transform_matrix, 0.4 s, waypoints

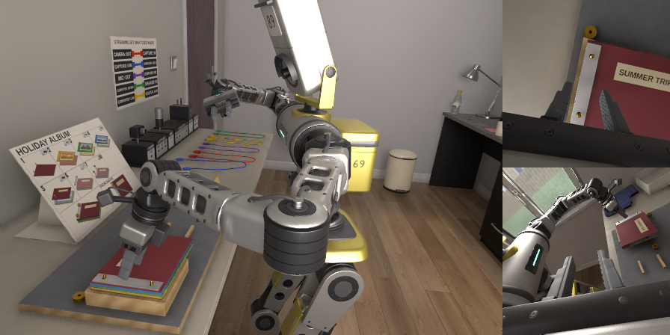R 280 -153 335, -2 97 -25, 93 -7 -36, 35. L 450 292 114, 34 -3 -94, -21 -98 -5, 42. Base. Camera 262 888 545, -7 -94 -34, -100 6 4
right matrix: 0.371 0.928 -0.023 0.280 0.243 -0.073 0.967 -0.153 0.896 -0.364 -0.253 0.335; gripper: 0.035
left matrix: 0.918 -0.208 0.338 0.450 -0.211 -0.977 -0.028 0.292 0.336 -0.046 -0.941 0.114; gripper: 0.042
base: 0.000 0.000 0.000

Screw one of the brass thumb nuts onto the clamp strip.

left matrix: 0.987 -0.049 0.150 0.533 -0.051 -0.999 0.009 0.284 0.149 -0.017 -0.989 0.112
